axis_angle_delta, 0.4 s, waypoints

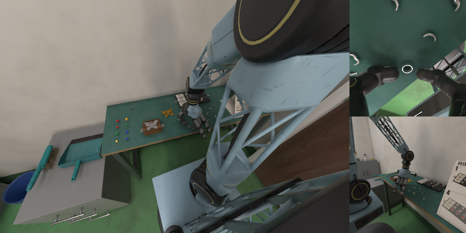R 385 -58 15, -16 10 -98, -83 -55 8, 28, tips 0 -27 158, 30 124 157, 0 25 160, -30 123 159. Camera 12 176 624, 60 -22 -77, -35 -94 0

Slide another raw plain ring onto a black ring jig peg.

position: 0.0 0.0 -0.7; rotation: -0.02 -0.96 -0.26 0.1; gripper: 2.4; thumb: 0.0 0.3 0.0; index: 0.0 0.0 0.0; middle: 0.0 -0.3 -0.1; ring: 0.0 0.2 -0.2
